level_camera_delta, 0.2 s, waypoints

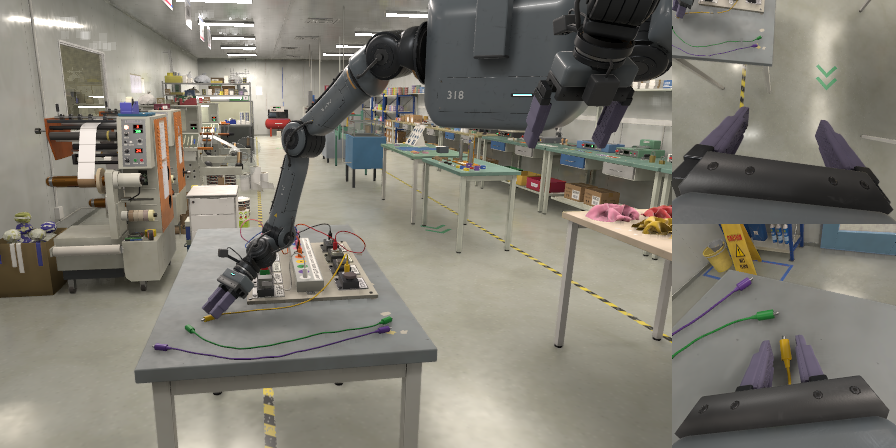R -332 561 1267, -58 62 -53, -67 0 74, 33. L 342 56 760, -2 87 50, 100 0 3, 94. Base. Camera 1408, 0 24 97, 100 -1 0

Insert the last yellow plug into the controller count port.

R500509500500500500500 L500500500
